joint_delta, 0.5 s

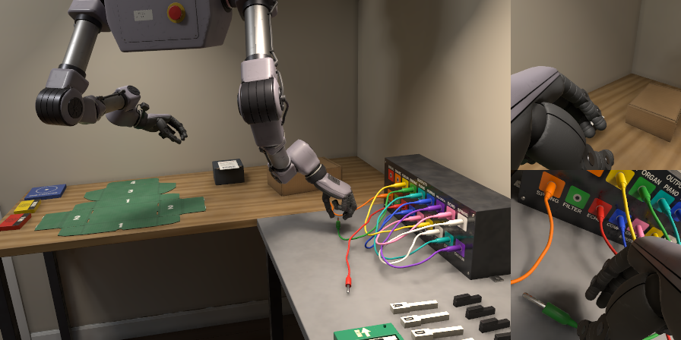R joints -44 8 92 -42 -53 121, 109 -420 57, 9 -1 -100, 7 -100 2, 23, tips 15 28 124, 22 65 125, 5 65 125, -11 40 66, -27 37 59. L joints -43 5 135 52 -46 -11, 258 131 253, 11 -66 -75, -97 8 -21, 22, tips 15 -28 124, 22 -65 125, 5 -66 125, -11 -40 66, -27 -38 59. Torso joints 685. Base. Camera -1179 -528 596, 92 26 -29, 25 -97 -6

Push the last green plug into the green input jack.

R541493441486516512500t500500500i500500500m500500500r500500500l500500500 L500500500500500500501t500500501i500500500m500499499r500500500l500500500 B500500500
